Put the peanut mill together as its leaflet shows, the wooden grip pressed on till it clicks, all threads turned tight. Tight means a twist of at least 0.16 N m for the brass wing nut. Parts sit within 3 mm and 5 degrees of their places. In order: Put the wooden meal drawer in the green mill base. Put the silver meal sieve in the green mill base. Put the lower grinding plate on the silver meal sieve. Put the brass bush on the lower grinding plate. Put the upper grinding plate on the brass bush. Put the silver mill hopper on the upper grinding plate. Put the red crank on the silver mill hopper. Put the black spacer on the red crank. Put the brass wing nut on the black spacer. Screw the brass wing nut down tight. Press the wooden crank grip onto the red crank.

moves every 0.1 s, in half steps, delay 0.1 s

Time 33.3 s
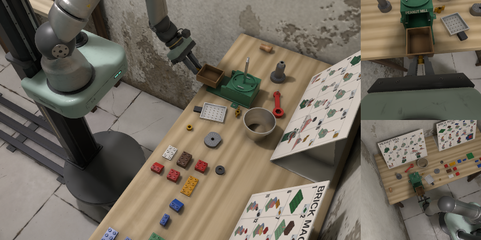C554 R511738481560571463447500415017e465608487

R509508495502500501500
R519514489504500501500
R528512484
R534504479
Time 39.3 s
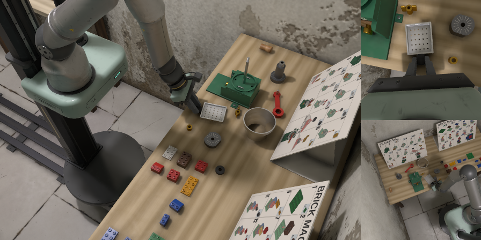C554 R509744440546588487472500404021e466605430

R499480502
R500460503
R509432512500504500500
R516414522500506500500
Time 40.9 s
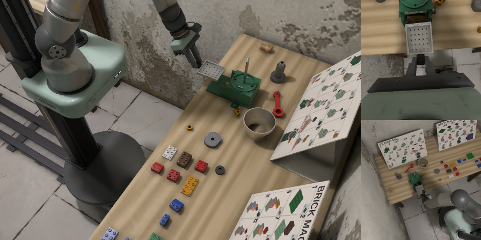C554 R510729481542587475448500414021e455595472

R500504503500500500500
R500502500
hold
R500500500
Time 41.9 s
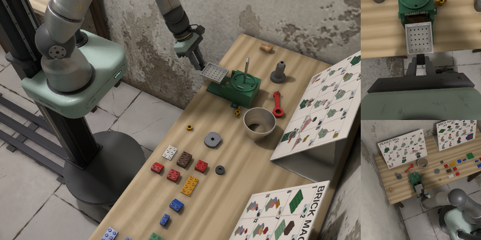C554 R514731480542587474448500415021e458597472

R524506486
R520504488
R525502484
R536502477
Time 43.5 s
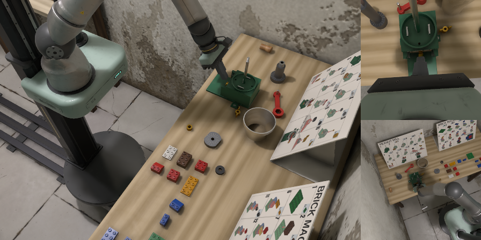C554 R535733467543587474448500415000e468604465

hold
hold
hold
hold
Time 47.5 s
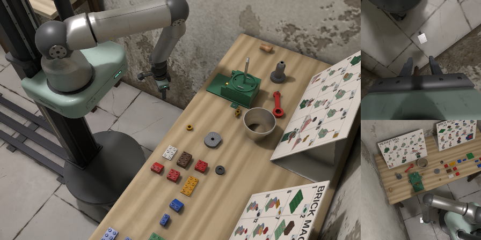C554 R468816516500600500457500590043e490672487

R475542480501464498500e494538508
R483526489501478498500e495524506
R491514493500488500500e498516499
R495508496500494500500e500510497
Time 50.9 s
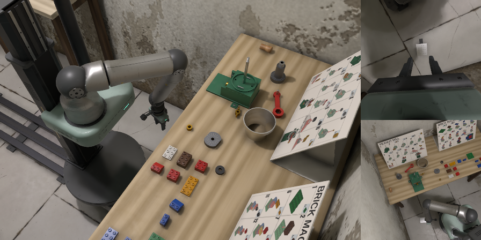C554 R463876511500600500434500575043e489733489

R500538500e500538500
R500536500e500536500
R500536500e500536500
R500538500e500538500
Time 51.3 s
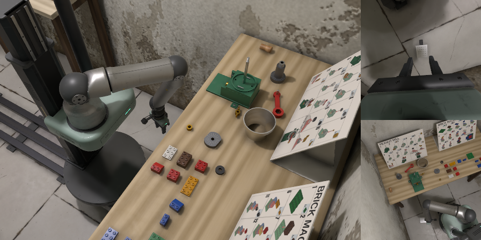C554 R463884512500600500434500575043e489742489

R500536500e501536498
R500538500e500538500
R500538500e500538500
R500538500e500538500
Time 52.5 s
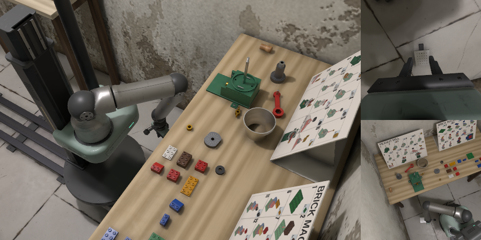C554 R463909512500600500434500575043e489767489

R500536500e501536498
R500534500e501534498
R500528500e501528498
R500522500e501522498
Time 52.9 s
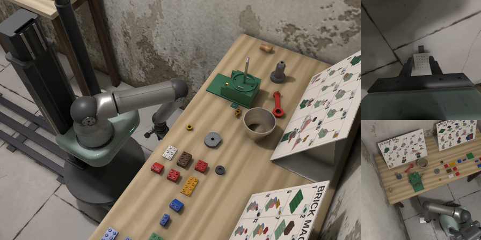C554 R463917512500600500434500575043e489775489

R500516500e501516498
R500508500e501510498
Re500504500
hold
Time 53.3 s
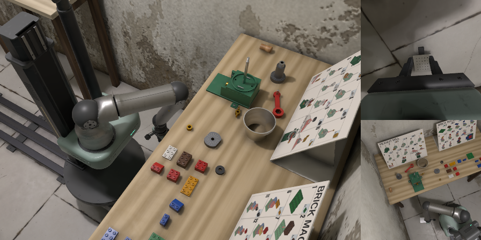C554 R463920511500600500434500575043e489778488

hold
hold
hold
R500520500500500500497
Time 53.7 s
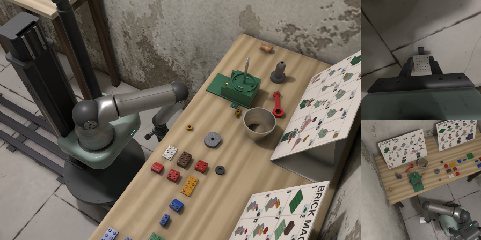C554 R463920511500600500434500575043e489778489

R500544500500500500496
R499564502
R499572502
R499562502
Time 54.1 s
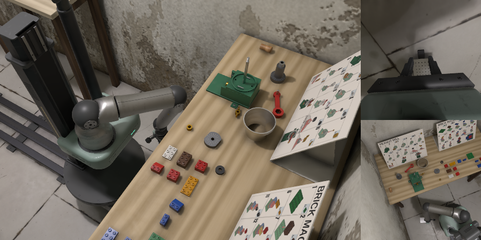C554 R463931512500600500434500575039e487786490

R500544500
R501526498
R500514500
hold
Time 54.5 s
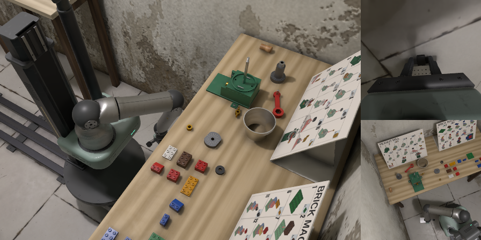C554 R463940512500600500434500575039e484795491

R502502501
hold
R500500500
R500500500500500500461
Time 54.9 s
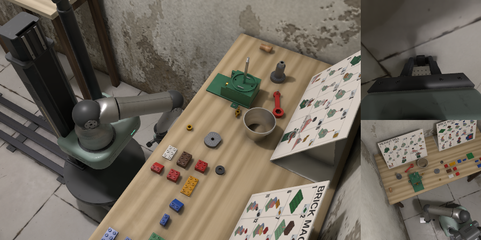C554 R463940512500600500434500575039e483796492

R500500500
hold
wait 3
R500496500
R500480500e510484490
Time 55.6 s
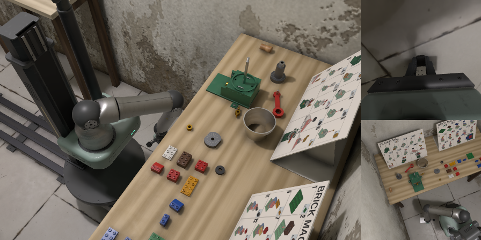C554 R463940512500600500434500575021e483796492

R500460500
R500442500
R500432500
R500440500
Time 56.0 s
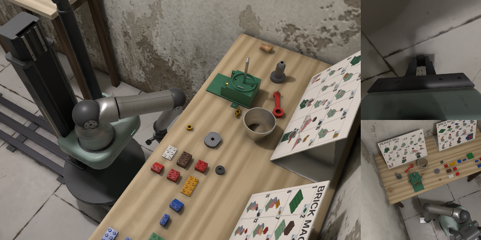C554 R463932512500600500434500575021e486789490

R500454500
R500472500
R500486500
hold
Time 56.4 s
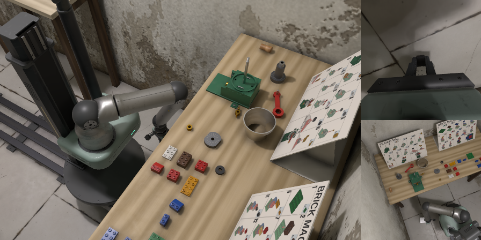C554 R463921512500600500434500575021e488779490

R500498500
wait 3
R500498500
R500492500e502494494
R500482500e502484494
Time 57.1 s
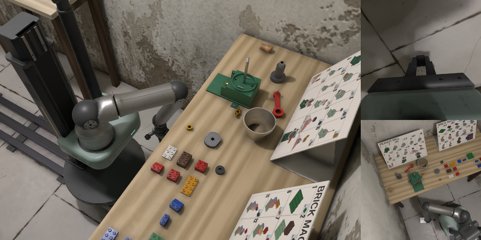C554 R463921512500600500434500575021e488778490

R500476500e501476498
R500468500e501468498
R500460500e501460498
R502452501e500452500
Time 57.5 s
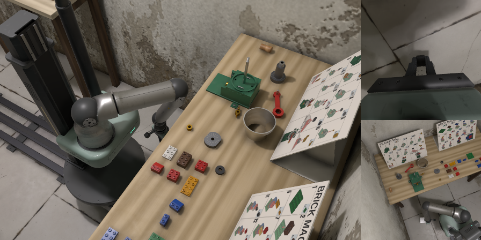C554 R462915512500600500434500575021e489773489

R500452500e500452500
R500456500e500456500
R500462500e500460500
R500462500e500462500
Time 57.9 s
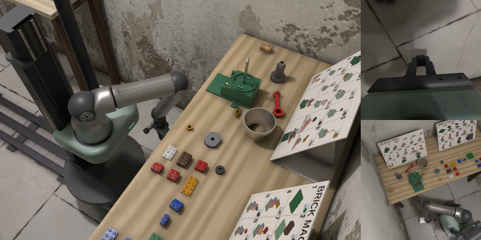C554 R463905512500600500434500575021e489762489

R500460500e501460498
R500462500e501462498
R500466500e500466500
R500466500e500466500
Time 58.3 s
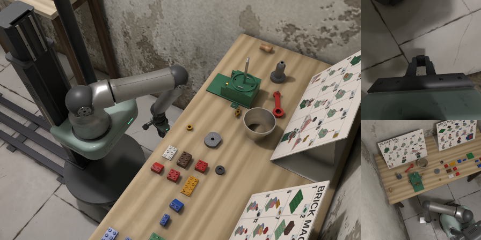C554 R463896512500600500434500575021e489754489

R500464500e500464500
R500464500e500462500
R500464500e500462500
R500464500e500464497
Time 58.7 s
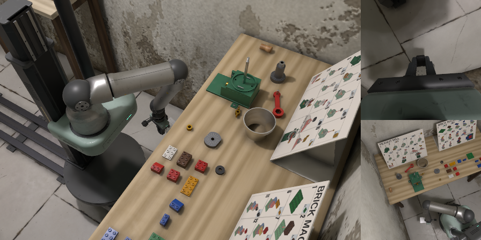C554 R463888512500600500434500575021e489745490

R500460500e501460498
R500464500e501464498
R500468500e498468499
R500460500e500460500
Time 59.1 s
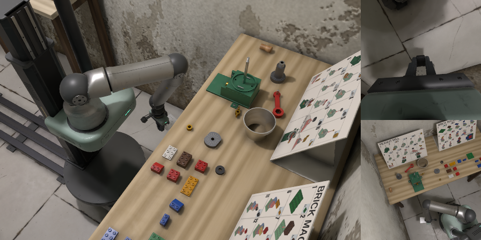C554 R463880512500600500434500575021e489737490

R500460500e500460500
R500464500e498464499
R500460500e501460498
R500464500e501464498
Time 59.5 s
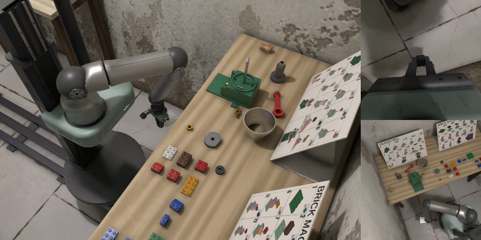C554 R463871512500600500434500575021e489729490

R500468500e500468500
R500466500e500466500
R502464501e500464500
R500466500e500464500
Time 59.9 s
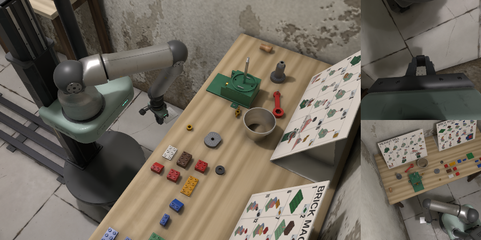C554 R463863512500600500434500575021e489721490

R500464500e498464499
R500462500e500464497
R500466500e500466497
R500474500e498474499
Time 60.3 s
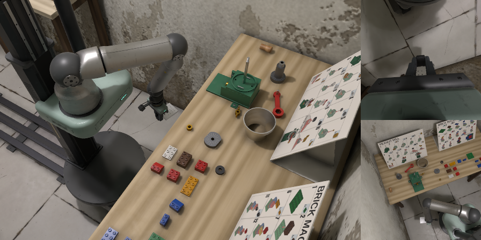C554 R463855512500600500434500575021e489713490

R500480500e500480500
R500488500e501488498
Re501496498
hold
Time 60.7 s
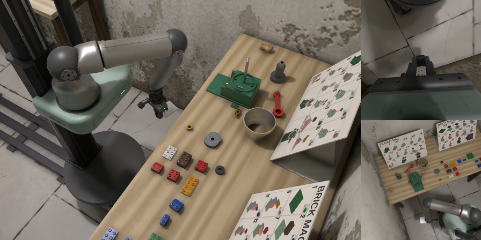C554 R463851512500600500434500575021e489709489

hold
hold
R505480506
R512458514
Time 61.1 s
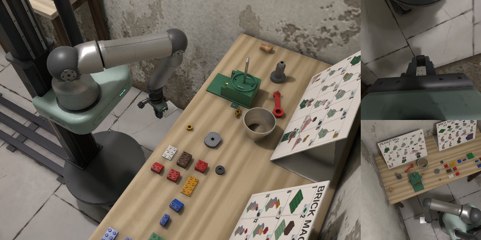C554 R463851512500600500434500575021e489708489

R519432525
R524412528e488402529
R526400528500504500500e480390530
R528398526500506500500e470384530
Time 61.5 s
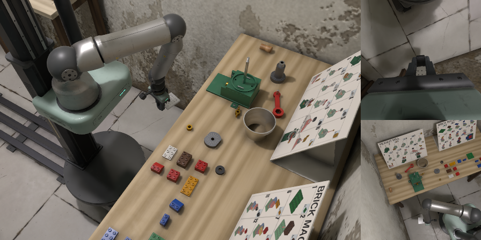C554 R467837516500600500434500575021e487693494

R527396524499506502500e458380531
R525396520499508502500e452386526
R523394516500510500500
R523394510500512500500
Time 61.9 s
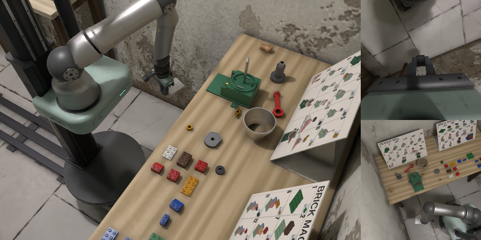C554 R472813522500600500438500579021e479667500

R522394507500514500500
R522396504500516500500
R522394502500518500500e488432425
R523394500502520501500e480436431
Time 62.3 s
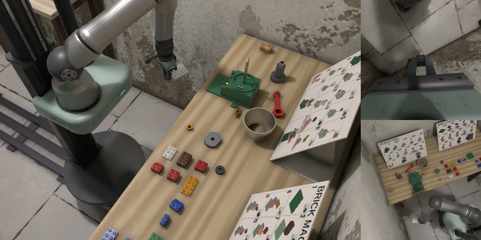C554 R477789524500600500447500585021e477649485

R526396500500522503500e476440433
R530396500499524502500
R534398501500528500500
R540400503500532500500
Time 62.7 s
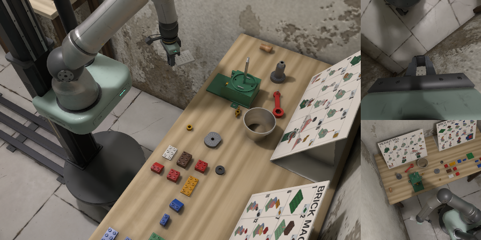C554 R483766524500600500462500593021e472635470

R549404502500538500500
R555408505500544500500e469466478
R564414502500548500500e473474489
R575424498500550500500e489488489
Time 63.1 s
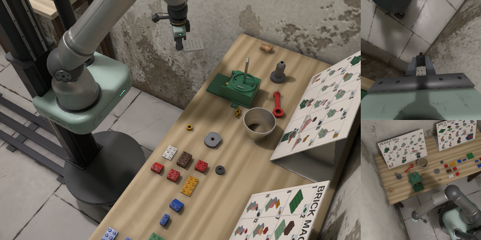C554 R494744524500600500491500600021e465626462

R585446488500548500500e513510480
R594468480498544499500e528524481
R599498468498534499500e535532487
R595522462501526498500e540540491
